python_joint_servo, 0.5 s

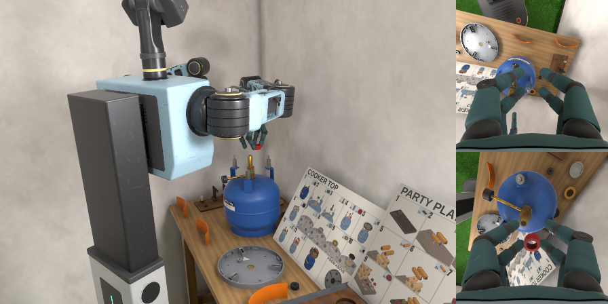R joints 86 -7 -86 54 -96 91 -120, 517 74 1040, 0 0 -100, 100 0 0, 38, tips 19 -27 131, 19 27 131, -19 20 130, -19 -20 130. L joints 79 58 -65 125 94 -106 -39, 382 202 1115, -1 0 -100, 26 96 0, 23, tips 19 19 131, 19 -19 131, -19 -19 131, -19 19 131. Torso joints 787. Base. Camera -541 -834 1466, 68 67 -31, 69 -72 -5
right.servo_j([1.502, -0.117, -1.504, 0.938, -1.676, 1.591, -2.093])
right.gripper.move(0.038)
right.move_thumb(0.019, -0.027, 0.131)
right.move_index(0.019, 0.027, 0.131)
right.move_middle(-0.019, 0.020, 0.130)
right.move_ring(-0.019, -0.020, 0.130)
left.servo_j([1.372, 1.019, -1.142, 2.180, 1.642, -1.846, -0.688])
left.gripper.move(0.023)
left.move_thumb(0.019, 0.019, 0.131)
left.move_index(0.019, -0.019, 0.131)
left.move_middle(-0.019, -0.019, 0.131)
left.move_ring(-0.019, 0.019, 0.131)
torso.move(0.787)
base.move(0.000, 0.000, 0.000)

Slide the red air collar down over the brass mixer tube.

right.servo_j([1.503, -0.173, -1.507, 0.929, -1.676, 1.592, -2.046])
right.move_middle(-0.019, 0.012, 0.128)
right.move_ring(-0.019, -0.013, 0.127)
left.move_ring(-0.019, 0.020, 0.131)
